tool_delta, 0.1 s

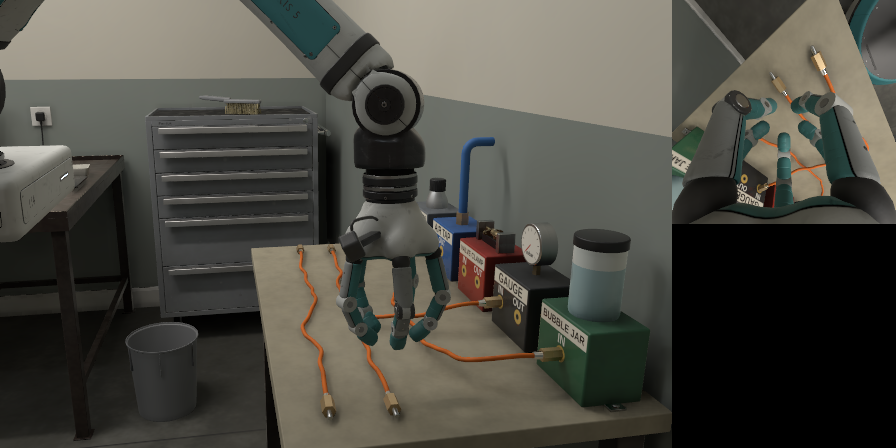R 63 296 653, 3 100 -6, -15 6 99, 39, tips 0 -27 146, 26 -8 147, 16 22 147, -16 22 147, -26 -9 146. Base. Camera 384, 0 26 97, 100 0 0

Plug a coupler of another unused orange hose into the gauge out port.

R502501509497503504501i501500500m501500499r499500500l500500500
